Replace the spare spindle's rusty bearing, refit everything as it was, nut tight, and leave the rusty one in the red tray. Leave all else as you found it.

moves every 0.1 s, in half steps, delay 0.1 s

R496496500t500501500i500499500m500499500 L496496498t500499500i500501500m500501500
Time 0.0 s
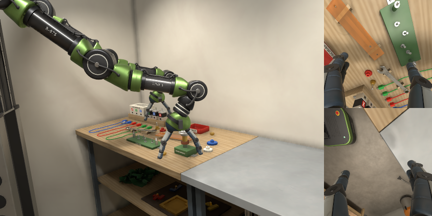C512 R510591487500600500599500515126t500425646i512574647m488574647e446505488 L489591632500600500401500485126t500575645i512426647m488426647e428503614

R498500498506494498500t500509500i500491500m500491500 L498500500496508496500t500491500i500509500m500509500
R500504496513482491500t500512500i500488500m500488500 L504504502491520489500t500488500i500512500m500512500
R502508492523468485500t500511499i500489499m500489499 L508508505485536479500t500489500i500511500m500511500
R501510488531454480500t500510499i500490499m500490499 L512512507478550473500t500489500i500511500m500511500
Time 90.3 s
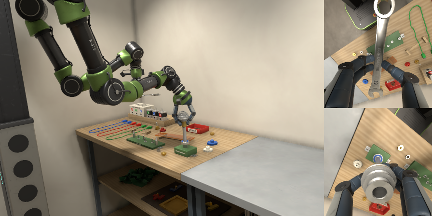C512 R521584565500600500402500522014t500482644i512515646m488511645e446532504 L465553610500600491492509599013t500515644i512485646m488485646e390531578

R498548499
R498560499
R498564499
R498560499
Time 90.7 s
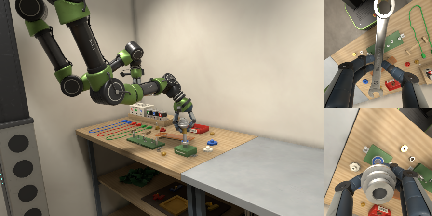C512 R521594565500600499402500522014t500482644i512515646m488511646e446532504 L465553610500600491492509599013t500515644i512485646m488485646e390531578

R499546497503500499500
R498532499
R498516499
hold
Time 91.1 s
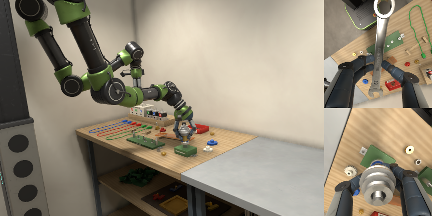C512 R521602565500600500402500522014t500482644i512515646m488511646e447531505 L466553610500600491492509599013t500515644i512485646m488485646e390531578

hold
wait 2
R498498499
hold
hold
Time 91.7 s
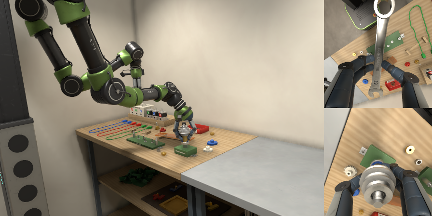C512 R521602565500600500402500522014t500482644i512515646m488511646e447531505 L465553610500600491492509599013t500515644i512485646m488485646e390531578

R498498499
R498496499
hold
hold
hold
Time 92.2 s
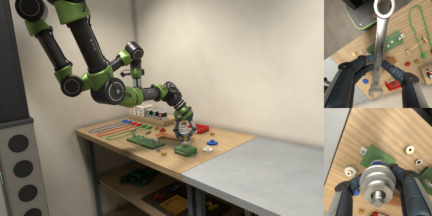C512 R521602565500600500402500522014t500482644i512515646m488511646e447531505 L466553610500600491492509599013t500515644i512485646m488485646e390531578

Rt500512496m500493498
R498500499t500506498i500493497m500497499
Rt500499500i500500501m500500499
Rt500498500i500501500m500502500
Rt500498500i500503500m500503500
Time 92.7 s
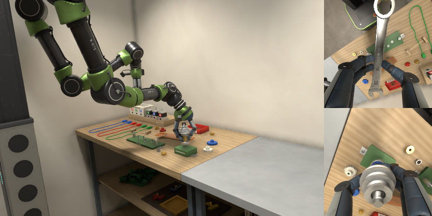C512 R521602565500600500402500522017t500480645i512516646m488512646e447531505 L465553610500600491492509599013t500515644i512485646m488485646e390531578

Rt500497500i500504500m500504500
R498498499t500491500i500510500m500514500
Rt500483501i500518500m500521501
Rt500481501i500520500m500523501
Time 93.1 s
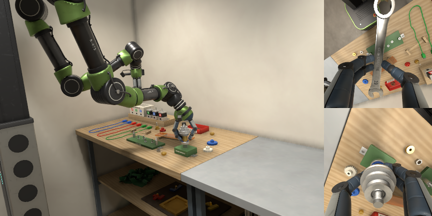C512 R521602565500600500402500522032t500473645i512523646m488521646e447531505 L466553610500600491492509599013t500515644i512485646m488485646e390531578

Rt500488500
hold
hold
Rt500499500
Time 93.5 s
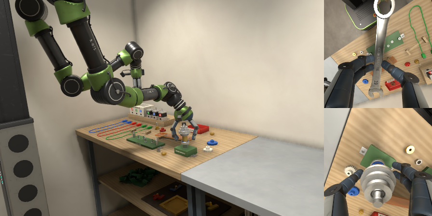C512 R521602565500600500402500522065t500458645i512540646m488540647e447531505 L465553610500600491492509599013t500515644i512485646m488485646e390531578

R498490499
R498474499
R496448498
R497418496
R493400501500498500500
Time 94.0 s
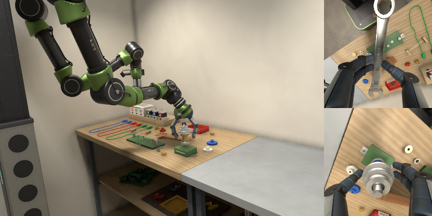C512 R521598565500600500402500522065t500458645i512540646m488540647e446532504 L466553610500600491492509599013t500515644i512485646m488485646e390531578

R485392504
R464412512499492502500
R438440519497486501500
R411472529497480501500
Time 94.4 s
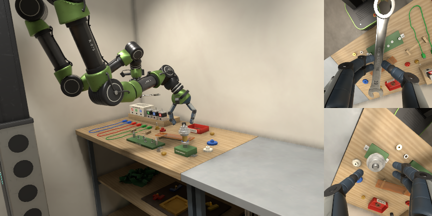C512 R518580566500600501402500520065t500458645i512540646m488540647e445532503 L466553610500600491492509599013t500515644i512485646m488485646e390531578

R393496536500476500500
R389520539500476500500
R391542535500476500500
R411568529500480500500
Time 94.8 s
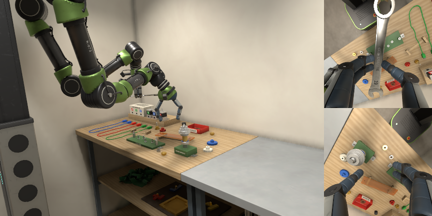C512 R501578572500600500400500506065t500458645i512540646m488540647e438534500 L465553610500600491492509599013t500515644i512485646m488485646e390531578

R435592520502486501500
R462608511501492503500
R480610504
R493594501500498500500
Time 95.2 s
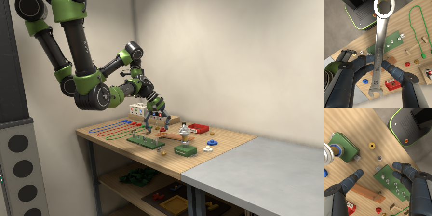C512 R488593576500600499400500496065t500458645i512540646m488540647e434535497 L465553610500600491492509599013t500515644i512485646m488485646e390531578

R496570498
R498542499
hold
hold
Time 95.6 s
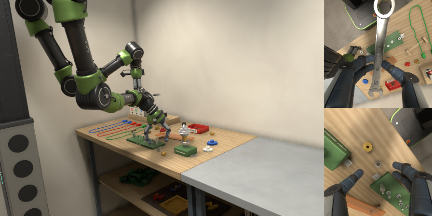C512 R488608576500600499400500495065t500458645i512540646m488540647e435534499 L466553610500600491492509599013t500515644i512485646m488485646e390531578

hold
R498506499t500505500i500495500m500495500
R498512499t500512500i500488500m500488500
R500518500502500501500t500512500i500488500m500488500
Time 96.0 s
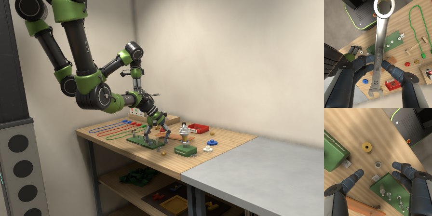C512 R488609576500600499400500495060t500461645i512538646m488538647e435534499 L465553610500600491492509599013t500515644i512485646m488485646e390531578

R500518500t500512500i500488500m500488500
R500518500t500502500i500499500m500498500
R498520499t500507498i500495499m500494498
R498520499t500502500i500499500m500499500
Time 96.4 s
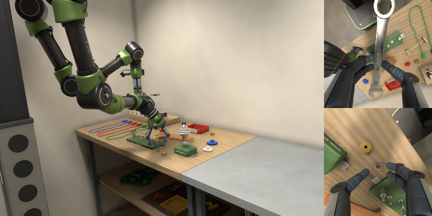C512 R488613577500600500400500495038t500472645i512528646m488527647e435534500 L465553610500600491492509599013t500515644i512485646m488485646e390531578

R498520499t500506499i500495499m500495499
R500518500t500501501i500498501m500498501
R500518500t500502500i500498500m500498500
R498514499t500508498i500493499m500493499
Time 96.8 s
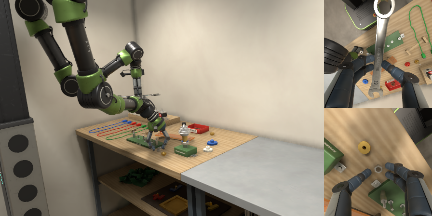C512 R488616577500600500400500495030t500476645i512524646m488523646e436534501 L465553610500600491492509599013t500515644i512485646m488485646e390531578

R498510499t500502500i500498500m500498500
R498508499t500498501m500501500
R498506499i500502501m500503501
hold
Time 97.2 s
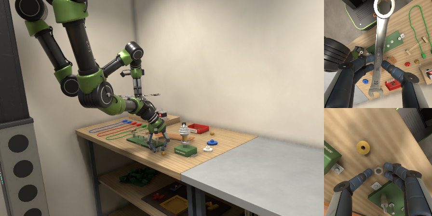C512 R488619577500600500400500495026t500478645i512521646m488521646e436534502 L465553610500600491492509599013t500515644i512485646m488485646e390531578

hold
Rt500503500i500497500m500497500
Ri500496500m500496500
Rt500504500m500495500
Rt500504500i500496500m500496500
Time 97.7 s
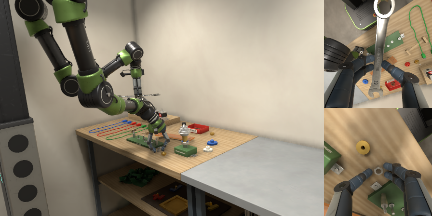C512 R488619577500600500400500495023t500479645i512519646m488520646e436534502 L465553610500600491492509599013t500515644i512485646m488485646e390531578

Ri500496500m500496500
R497504496t500504500i500496500m500496500
Rt500504500i500496500m500496500
Ri500496500m500496500
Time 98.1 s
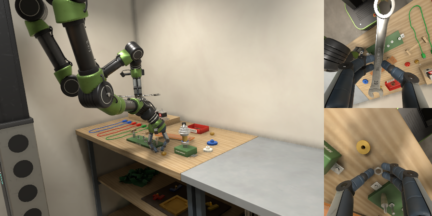C512 R488619577500600500400500495015t500483645i512515646m488515646e436534502 L465553610500600491492509599013t500515644i512485646m488485646e390531578

Rt500499500i500501500m500495500
R497504496t500503499i500498499m500498499
Rt500508497i500495498m500496498
Rt500511496i500492497m500494497 Lt500468481i500529485
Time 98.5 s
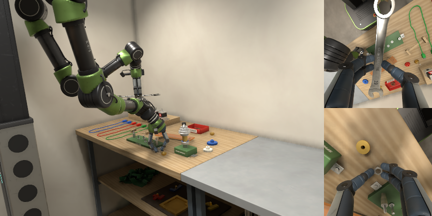C512 R488619577500600500400500495013t500483645i512514646m488513646e436534502 L465553610500600491492509599013t500515644i512485646m488485646e390531578

R497500496
R497482496m500493498
R497460496
R498424499
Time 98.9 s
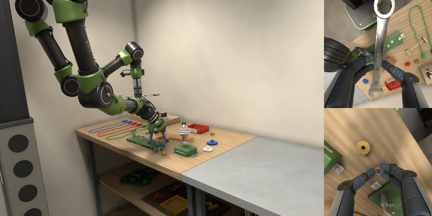C512 R488617577500600500400500495010t500486644i512513646m488513646e436534502 L466553610500600491492509599013t500515644i512485646m488485646e390531578

R498396499
R501374498
R505370494500504500500
R524376487500514500500
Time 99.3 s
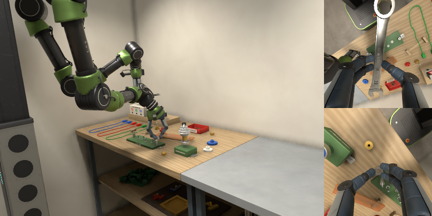C512 R488599577500600501400500496010t500486644i512513646m488513646e434535498 L465553610500600491492509599013t500515644i512485646m488485646e390531578

R547392480500524500500
R568422472500534500500
R580450467500542500500
R586476463497544501500
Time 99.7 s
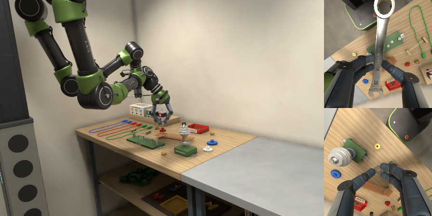C512 R497581573500600501401500511010t500486644i512513646m488513646e436534499 L465553610500600491492509599013t500515644i512485646m488485646e390531578

R586490463498546499500
R586496463498546499500
R581500465500544500500
R564504472500534500500
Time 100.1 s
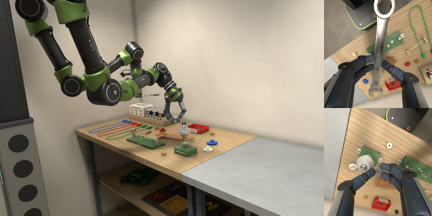C512 R513579567500600500408500539010t500486644i512513646m488512646e443532504 L466553610500600491492509599013t500515644i512485646m488485646e390531578

R544508481498522499500
R523508489499512497500
hold
hold
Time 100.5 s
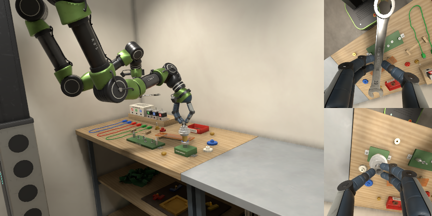C512 R521581564500600500414500551010t500486644i512513646m488512646e449530507 L466553610500600491492509599013t500515644i512485646m488485646e390531578

hold
hold
hold
R497504501
R497510501499500502500
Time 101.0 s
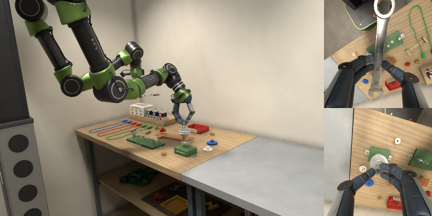C512 R521581564500600500414500551010t500486644i512513646m488512646e449530507 L465553610500600491492509599013t500515644i512485646m488485646e390531578

R496514500
R498514499500504500500m500492497
R496510498500524500500
R496504498500546500500
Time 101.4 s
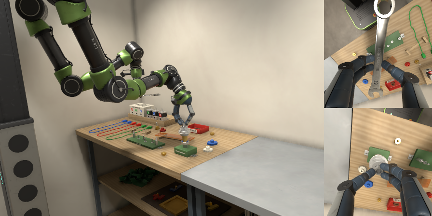C512 R521583564500600500415500552010t500486644i512512646m488512646e449530508 L466553610500600491492509599013t500515644i512485646m488485646e390531578

R495500497500560500500
R495500496500562500500
R495500496500544500500
hold
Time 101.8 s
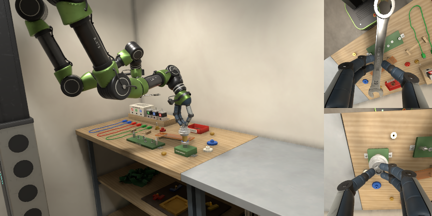C512 R521583564500600500435500576009t500485644i512512645m488512646e452528512 L466553610500600491492509599013t500515644i512485646m488485646e390531578

hold
Ri500496499
hold
R498498499500500500500
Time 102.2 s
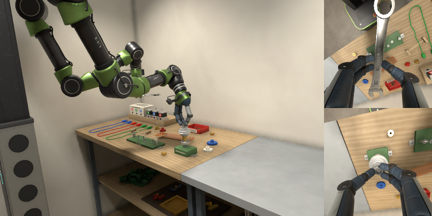C512 R521583564500600501442500582009t500486644i512512645m488512646e453527513 L466553610500600491492509599013t500515644i512485646m488485646e390531578

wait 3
Rt500507498m500493497
R496500498t500503499i500498500m500497499
R495502497t500499500i500501500m500501500
Rt500498500i500502500m500502500
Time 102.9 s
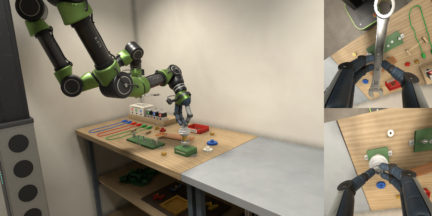C512 R521583564500600500442500582010t500485645i512512646m488512646e454527513 L465553610500600491492509599013t500515644i512485646m488485646e390531578

Rt500497500i500504500m500503500
Rt500496500i500505500m500504500
Rt500495500i500506500m500507500
Rt500497500m500507500
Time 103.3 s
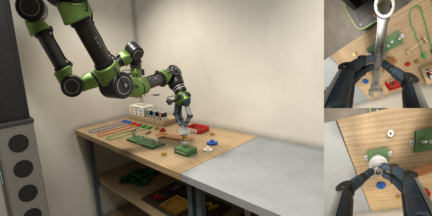C512 R521584564500600500443500582017t500482645i512516646m488516646e453527513 L466553610500600491492509599013t500515644i512485646m488485646e390531578

Rm500504500
Ri500502501
Rt500499501
R488498492m500499500
R475498484
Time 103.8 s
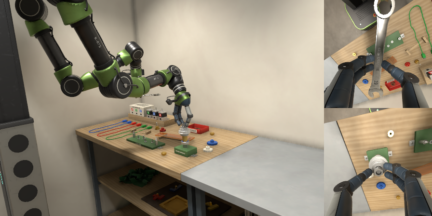C512 R520584564500600500442500582026t500478645i512521646m488522646e453527513 L465553610500600491492509599013t500515644i512485646m488485646e390531578

R464498479
R463498476
R486498478
R516500481
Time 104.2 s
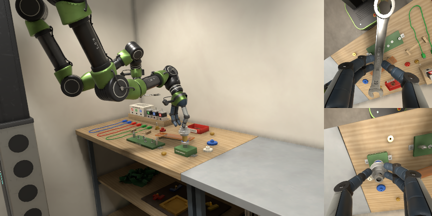C512 R516584561500600501442500582026t500478646i512521647m488521646e449530509 L466553610500600491492509599013t500515644i512485646m488485646e390531578

R545498499
R558500518499500502500
R558498536
R551500542m500491499
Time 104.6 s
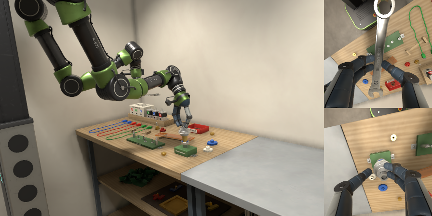C512 R520584560500600500442499582030t500478646i512521647m488528648e452528510 L465553610500600491492509599013t500515644i512485646m488485646e390531578

R527498546m500493499
R497498545i500493499m500498500
R465496528i500496499
R447496504i500499500m500501500
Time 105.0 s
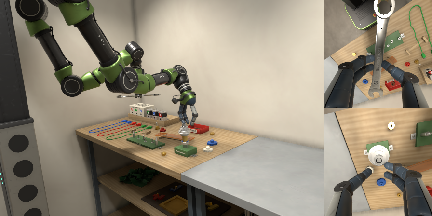C512 R526584568499600500443500582026t500478646i512522647m488520647e459523518 L466553610500600491492509599013t500515644i512485646m488485646e390531578

R440496478
R440498463
R446502450
R467500452t500509498
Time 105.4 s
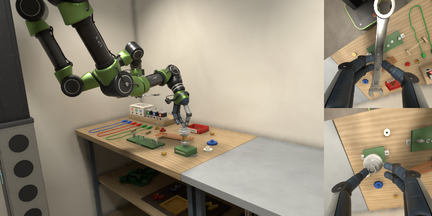C512 R518584567500600500442500582033t500471647i512521647m488521647e452527514 L466553610500600491492509599013t500515644i512485646m488485646e390531578

R500498458
R529500472t500501500
R549500494t500499500
R559500516
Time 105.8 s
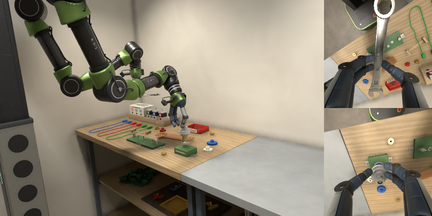C512 R516584559500600500442499582025t500479645i512521647m488521647e449530508 L465553610501600491492509599013t500515644i512485646m488485646e390531578

R557498534
R552498540m500492498
R527496546i500497499m500493498
R496498547i500493498m500498500
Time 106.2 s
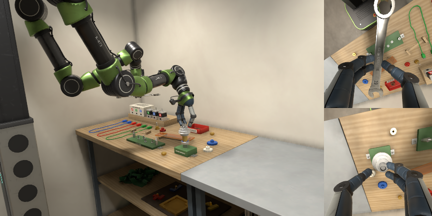C512 R525584564499600500442499582030t500478646i512527648m488523647e457525515 L465553610501600491492509599013t500515644i512485646m488485646e390531578

R464498530
R447496504i500499500
R440496478
R440498463
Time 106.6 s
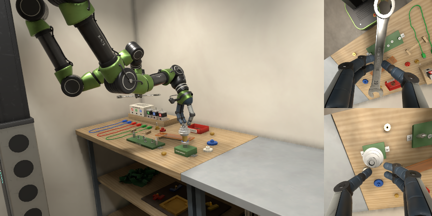C512 R522584570499600500443500582026t500478646i512521646m488521647e456524517 L466553610500600491492509599013t500515644i512485646m488485646e390531578

R446502450t500505499
R466500449t500509498
R500498458
R527500471t500501500
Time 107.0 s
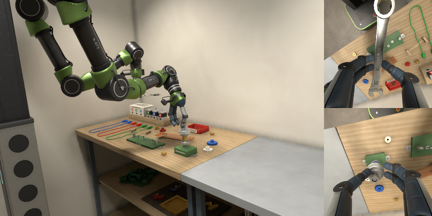C512 R514584562500600500442500582026t500477646i512521647m488521647e449530509 L465553610500600491492509599013t500515644i512485646m488485646e390531578

R551500495
R559500516
R557498534
R551498542m500492498
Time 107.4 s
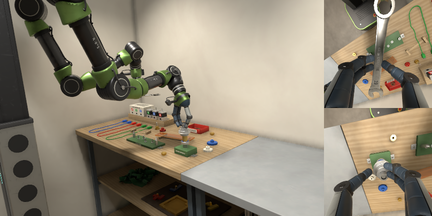C512 R520584560499600500442499582029t500478645i512521647m488528648e453528511 L465553610500600491492509599013t500515644i512485646m488485646e390531578

R527496546m500493498
R496498547i500493498m500498499
R465498528
R447496504i500499500
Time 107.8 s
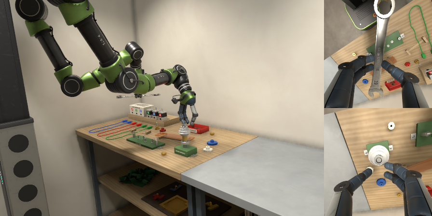C512 R526584568499600500443500582025t500478646i512522647m488520646e459523518 L466553610500600491492509599013t500515644i512485646m488485646e390531578

R440496478m500501500
R440498463
R446504450
R464502450t500508498
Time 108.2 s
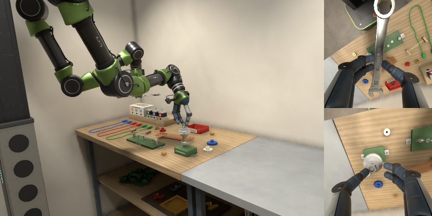C512 R518583567500600500442500582033t500471647i512521647m488521646e453527514 L466553610500600491492509599013t500515644i512485646m488485646e390531578

R485498462
Rt500501500
R501500494
Rt500499500
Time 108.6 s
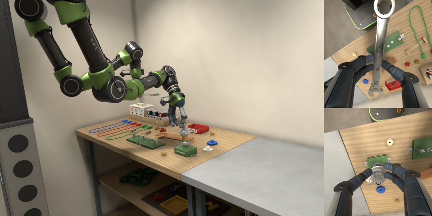C512 R513584560500600500442500582025t500479645i512521647m488521646e448530508 L465553610500600491492509599013t500515644i512485646m488485646e390531578

hold
hold
R510498493
R529498489
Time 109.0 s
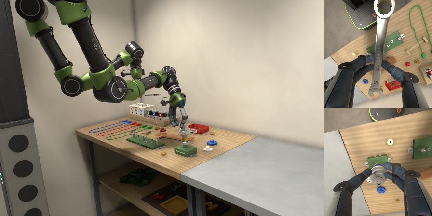C512 R514584560499600500443500582026t500478645i512521647m488521646e448530508 L466553610500600491492509599013t500515644i512485646m488485646e390531578

R548498501
R558498518
R557498533m500498500
R552498540m500492499
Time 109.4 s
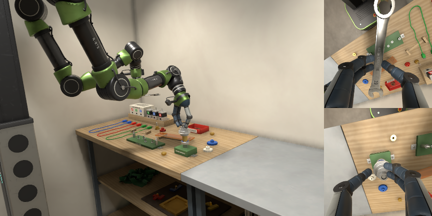C512 R520584560499600500442499582030t500478645i512521647m488528648e453528511 L465553610501600491492509599013t500515644i512485646m488485646e390531578

R527498546i500498499m500492499
R498498547i500493498m500498499
R466498530
R447496504i500499500m500501500
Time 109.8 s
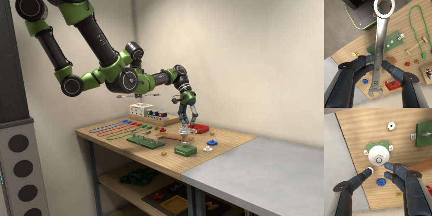C512 R526584568499600500443500582026t500478645i512522647m488520646e459523518 L466553610500600491492509599013t500515644i512485646m488485646e390531578

R440496478
R438498462
R446504450
R467506449t500507499
